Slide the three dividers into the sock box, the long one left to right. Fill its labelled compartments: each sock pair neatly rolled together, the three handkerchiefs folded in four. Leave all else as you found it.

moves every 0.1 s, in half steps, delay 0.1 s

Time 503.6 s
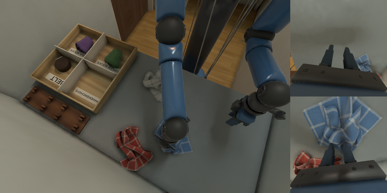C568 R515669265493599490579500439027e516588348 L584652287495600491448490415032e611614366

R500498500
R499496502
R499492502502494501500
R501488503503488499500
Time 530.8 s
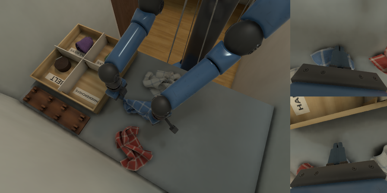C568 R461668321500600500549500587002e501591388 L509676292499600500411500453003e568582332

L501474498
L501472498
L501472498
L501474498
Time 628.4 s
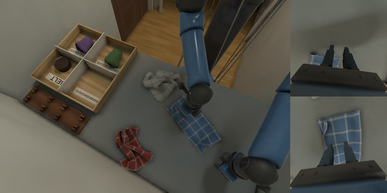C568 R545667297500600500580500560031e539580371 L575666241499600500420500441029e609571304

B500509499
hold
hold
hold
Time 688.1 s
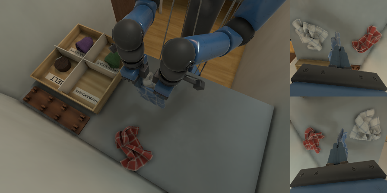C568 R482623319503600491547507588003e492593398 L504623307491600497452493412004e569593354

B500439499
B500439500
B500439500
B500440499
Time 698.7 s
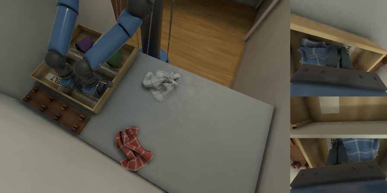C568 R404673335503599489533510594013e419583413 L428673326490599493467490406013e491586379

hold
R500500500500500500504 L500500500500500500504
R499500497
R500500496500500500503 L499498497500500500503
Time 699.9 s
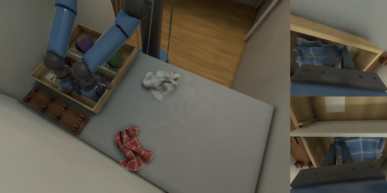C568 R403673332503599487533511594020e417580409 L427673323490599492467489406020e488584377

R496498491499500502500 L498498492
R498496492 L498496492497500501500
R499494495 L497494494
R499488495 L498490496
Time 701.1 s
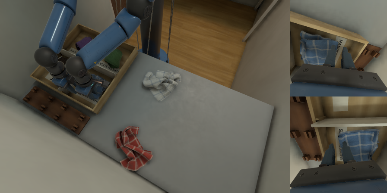C568 R402660331503599488533510594025e419583414 L427660322490599493467489406025e492587379

R508442518 L508444518503500499500
R508442518503500499500 L508442518
R505464512 L505464512501500498500
hold
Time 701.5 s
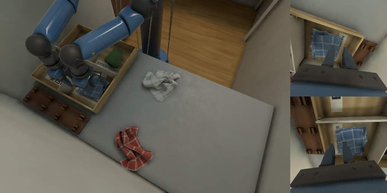C568 R404648335503599489533509594025e420586419 L428648326490599494467490406025e494589382

R500500500 L500500500
hold
R497500501 L499500502501498498500
R489496512502502501500 L503500506501488498500
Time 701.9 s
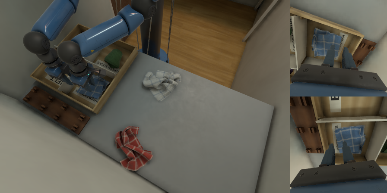C568 R404648335503599490533509594025e420586419 L428648326491599494467491406025e494588382

R480492523502504501503 L506500513501476498500
R476492530501504503500 L509500517504470498500
R478494531501504503500 L509498517504470498500
R480494530502504504500 L508500514502470497500
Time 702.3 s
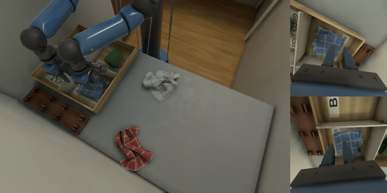C568 R400647340502600490535508593028e419588423 L429648329493600494484493401025e495589384

R484494532503504502500 L508500514502470497500
R487494530503504502500 L507500516504470498500
R489494531502504504500 L507500516504470498500
R490494529501504503500 L505500515502470497500
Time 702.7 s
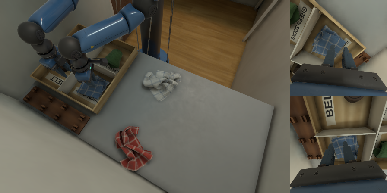C568 R396645346499600492538507592028e420590428 L431648332497600495507496400025e496590385

R495496529502504501503 L505500515502470497500
R500496528502504504500 L505500515502470497500
R503496527502504504500 L505500515502470497500
R508496526 L505500515501470498500
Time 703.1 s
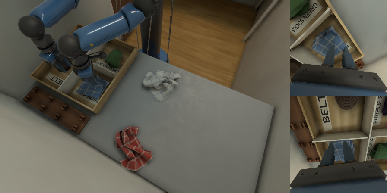C568 R395644353497600494541507591028e421592433 L432648335500600496530496405025e496590386

R510498527500502500500 L505500515501470498500
R513498529500502500500 L503502515499470497500
R514498531 L503504515498470499500
R516496532500502500500 L503506515498470499500
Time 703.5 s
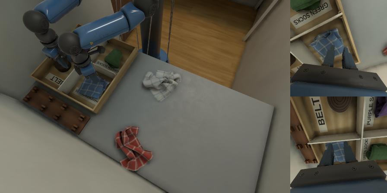C568 R398644359497600494542507590031e423594440 L433649338503600497551496414025e496591388

R518498533500504500500 L501506514498470499500
R517498535 L501506514498470499500
R518498536501502498500 L503508515498470499500
R520498537501502498500 L501510514498470499500
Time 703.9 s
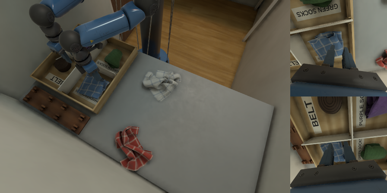C568 R401643366497600494544507589031e426596447 L433650342504600496570494429025e497591389

R520498537500502500500 L500510512498470499500
R520500537500502500500 L501510510499470497500
R520500537500502500500 L500512507499472497500
R521500535500502500500 L500514504498480499500
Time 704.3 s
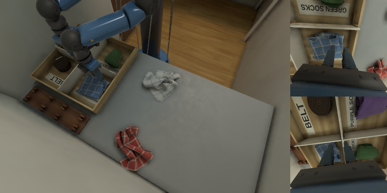C568 R406643375497600494546507589031e428597456 L434653344507600496584492447025e496591390

R524500535500502500500 L502516504498488499500
R528500535497502501500 L502522504498490499500
R531500534497504501500 L501526503500490500500
R534500533 L501528503500492500500
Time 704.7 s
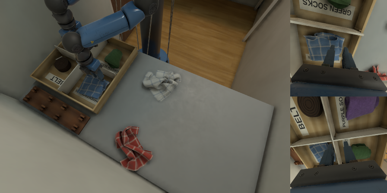C568 R412643382496600492547509588031e430597465 L434657345508600496589491456025e496591390

R535500532499502502500 L501532503498492499500
R537500533497502501500 L501536503498490499500
R535500532 L502534501500492500500
R521500519 L500520500500496500500
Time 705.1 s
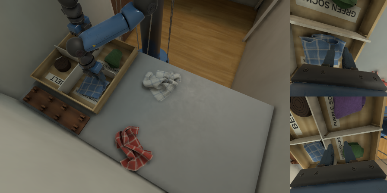C568 R419643390495599491549510587031e431596475 L434665345509600496592490462025e495591389

hold
hold
hold
L500508500
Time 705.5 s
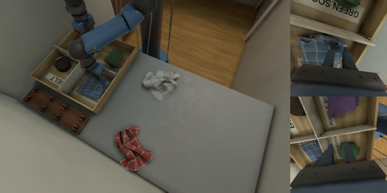C568 R421643391495599491549510587031e431596475 L434666345509600496592490463025e495590389

L500514500
L500516500
L500516500
L500516500501500498500
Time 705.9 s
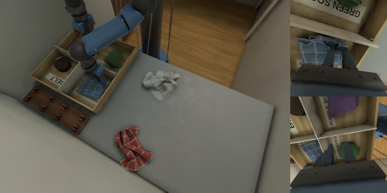C568 R421643391495599491549510587031e431596475 L434669345509599496592490463025e494590389

L500514500
L500514500
L500512500
L500510500
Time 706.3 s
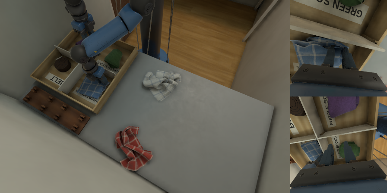C568 R421643391495599491549510587031e431596475 L434673345510599497592489463025e492589388

L500508500
L500504500
hold
L500500500500500500493
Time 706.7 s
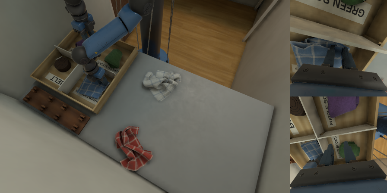C568 R421643391495599491549510587031e431596475 L434674345510599496592489463025e492589387

L500500500
hold
hold
hold
hold
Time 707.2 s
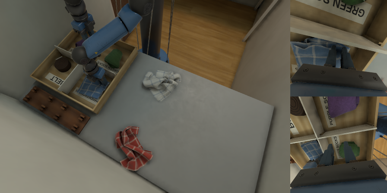C568 R421643391495599491549510587031e431596475 L434674345510599496592489463018e492589387

L502500501500500500494
hold
hold
hold
L500498500500500500494
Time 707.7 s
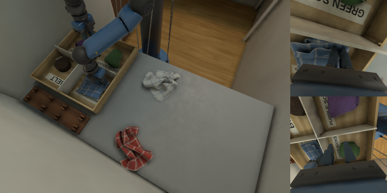C568 R421643391495599491549510587031e431596475 L434674345510599496592489463012e492589388

L501498498500500500494
L503502499500500500495
hold
L500500500
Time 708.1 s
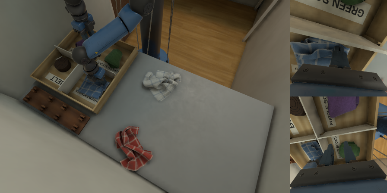C568 R421643391495599491549510587031e431596475 L434674345510599496592490463002e492589388

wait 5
L500494500
L503488499500504500500
L503488499
L504492498500504500500
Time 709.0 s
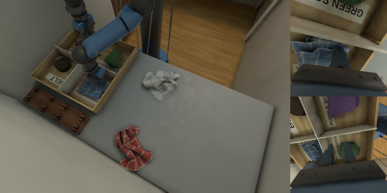C568 R421643391495599491549510587031e431596475 L434673345510599496592490461002e493590388

L504494498500506500500
L505498499500506500500
L508500498500506500500
L509500496500508500500
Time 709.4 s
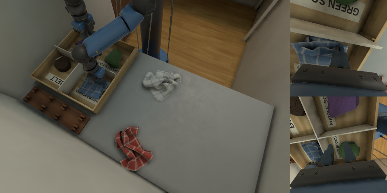C568 R421643391495599491549510587031e431596475 L435672345510599496590490458002e494590389

L512500495500508500500
L512500495500506500500
L512500495500506500500
L514500496500506500500
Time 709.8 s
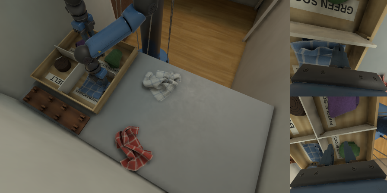C568 R421643391495599491549510587031e431596475 L438672343509599495588490453002e496591389

L511502497500504500500
hold
hold
hold
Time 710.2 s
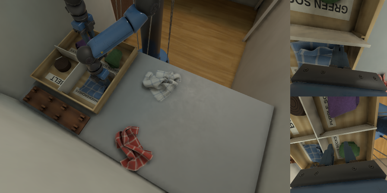C568 R421643391495599491549510587031e431596475 L440672343509599495587490451002e497591389

L497500501
L497502501
L497504501498500499500
L499502502497500501510
L499500502499502502506
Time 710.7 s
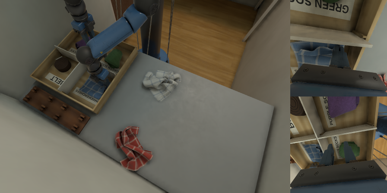C568 R421643391495599491549510587031e431596475 L439673343509599494587489451002e497591389

hold
hold
L500500500500498500504
hold
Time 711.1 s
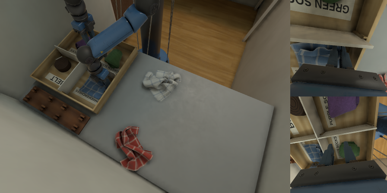C568 R421643391495599491549510587031e431596475 L439673343509599494586490451007e497591390

hold
L500500500
hold
hold
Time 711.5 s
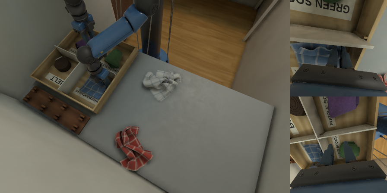C568 R421643391495599491549510587031e431596475 L439673343509599494587490451013e497591389

L500500500500502500505
hold
L503498499500500500504
hold
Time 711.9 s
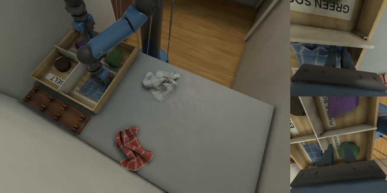C568 R421643391495599491549510587031e431596475 L439673343509599494586490451022e497591390

hold
L500498500
L500494500
L500490500
L502488501500500500503
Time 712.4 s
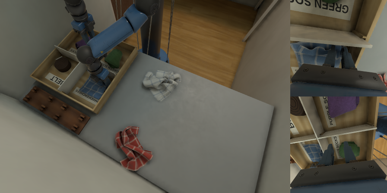C568 R421643391495599491549510587031e431596475 L439672343509599494586490451022e498592390

L501484503500500500503
L501478503
L497472501502500501500
L498466503
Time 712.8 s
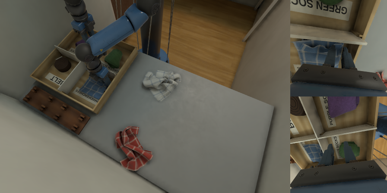C568 R421643391495599491549510587031e431596475 L439668343509599494586490451025e499592391

L498460503
L498460503
L497474501
hold
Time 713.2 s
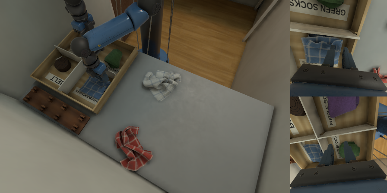C568 R421643391495599491549510587031e431596475 L439660344508600495586490451025e500592391

hold
L500500500
L500496500501500503500
R501500505 L502480501502508504500
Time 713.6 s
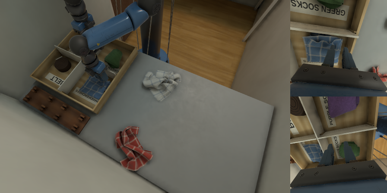C568 R421643391495599491549510587031e431596475 L438659344507600495586491451025e500592391

R501500510500498500500 L502464501502514504503
R500500512502496501500 L501458503502518504500
R498502511502496501500 L504462505502518504500
R499502509502496501500 L504472505502518504500
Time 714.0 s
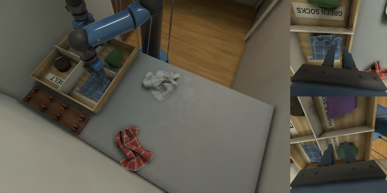C568 R421643393495600492547510588031e431595477 L439651345504600496580495440028e502593392

R499502509500496500500 L502480504502518504500
R501502510501496498500 L504490505503524502500
R501502510503496499500 L506496506503528499500
R499502509503496499500 L505500507501530498500
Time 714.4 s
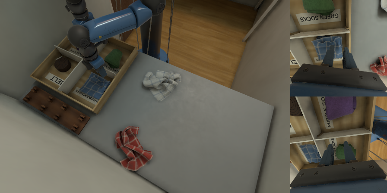C568 R421644395496600493544508589031e431595479 L440648345502600498568497427028e504594393

R499502509501496498500 L507500508500530500500
R499502509500496500500 L508500509502530501500
R499502509502496501500 L508500509502530501500
R501502510503496499500 L508500509500532500500
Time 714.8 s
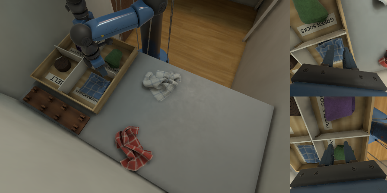C568 R421645397496600494541507591031e431595480 L442648347501600498549498413028e506594395

R501502510503496499500 L510500510500532500500
R499502509 L511500513500530500500
R499502509501496498500 L511498513500530500503
R500502507501496498500 L513500514503530499500
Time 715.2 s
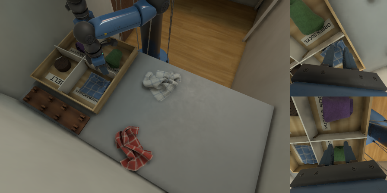C568 R421645399497600495539506592031e432594481 L444648350501600498527498404028e509595397

R500502507502496501500 L513500517503530499500
R499502509502496501500 L513500517500530500500
R499502509501496498500 L513500517500530500500
R499504509501496498500 L513500517500530500500
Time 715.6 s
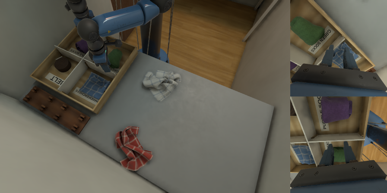C568 R421646401498600496536505593031e432594482 L447648354500600499504499400031e512596400

R499504509503496499500 L515500518500530500500
R500502507503496499500 L516500521502530501500
R500502507 L517500522503530499500
R500502507500496500500 L517500522501530498500
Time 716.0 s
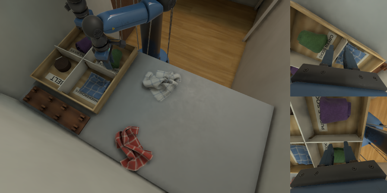C568 R421646403499600497533503594031e433594483 L450648358500600500481500402031e516596403

R500502507503496499500 L517500522500532500500
R500502507503496499500 L518498524500532500500
R500504507501496498500 L520500525502530501500
R500504507501496498500 L520500525502530501500
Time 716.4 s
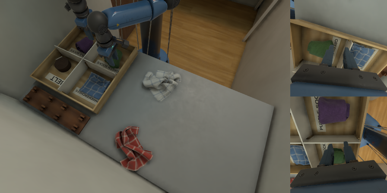C568 R421647404499600498530502595031e433594484 L454648363500600500458500409031e521597406

R500504507502496501500 L520500525500530500500
R500502507502496501500 L521500528501530498500
R500502507501496498500 L519500527501528498500
L513500517502518501500
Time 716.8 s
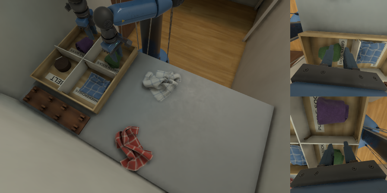C568 R421648406500600499527501596031e433593485 L459648369501600500438501421031e527597409

hold
L500500500500500500500
hold
hold
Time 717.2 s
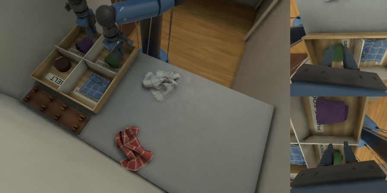C568 R421648406500600499527500596031e433593485 L459648370500600500436500423031e528597410

B500504500
B500511500
B500519500
B500526500
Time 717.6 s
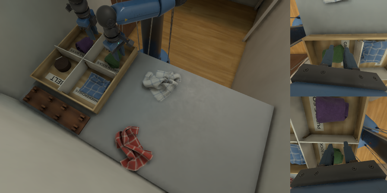C568 R424648404501600499527501596031e437593483 L462648368500600500436501423031e532597408

B500533500
B500539500
B500544500
B500548500
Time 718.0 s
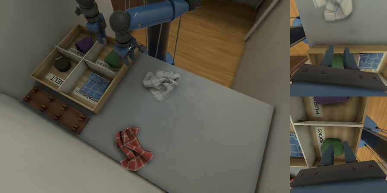C568 R439648395500600499527500596031e452593475 L477648359500600500436500423031e546597399

B500552500
B500555500
B500557500
B500558501
